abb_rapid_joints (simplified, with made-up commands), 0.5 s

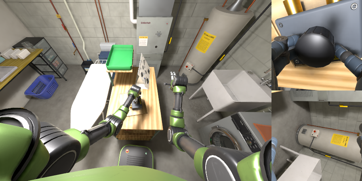R joints 3 17 103 -2 -98 -3, 706 -260 337, 87 -5 -48, 48 4 87, 126, tips 0 -75 146, 12 74 147, -12 74 147. L joints -19 22 66 -5 -58 -168, 602 49 102, -17 1 -98, 97 -14 -17, 50, tips 0 34 145, 12 -33 146, -12 -33 146. Torso joints 827. Base. Camera 108 6 973, 58 6 -81, 10 -99 0
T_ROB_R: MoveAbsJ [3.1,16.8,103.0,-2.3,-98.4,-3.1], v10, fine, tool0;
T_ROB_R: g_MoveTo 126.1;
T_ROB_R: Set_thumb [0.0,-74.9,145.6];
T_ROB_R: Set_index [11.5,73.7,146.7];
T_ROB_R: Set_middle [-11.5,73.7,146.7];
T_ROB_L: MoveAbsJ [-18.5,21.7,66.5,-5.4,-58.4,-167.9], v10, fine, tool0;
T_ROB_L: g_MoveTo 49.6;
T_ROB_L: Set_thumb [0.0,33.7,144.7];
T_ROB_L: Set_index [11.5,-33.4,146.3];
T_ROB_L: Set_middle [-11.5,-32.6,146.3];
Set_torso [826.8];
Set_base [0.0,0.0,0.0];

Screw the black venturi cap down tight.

T_ROB_R: Set_index [11.5,73.6,146.8];
T_ROB_R: Set_middle [-11.5,73.6,146.8];
T_ROB_L: MoveAbsJ [-19.5,21.9,66.4,-16.8,-62.7,-142.5], v100, fine, tool0;
T_ROB_L: g_MoveTo 56.1;
T_ROB_L: Set_thumb [0.0,37.7,145.1];
T_ROB_L: Set_index [11.5,-37.8,146.5];
T_ROB_L: Set_middle [-11.5,-36.1,146.5];
Set_base [0.0,0.1,0.0];
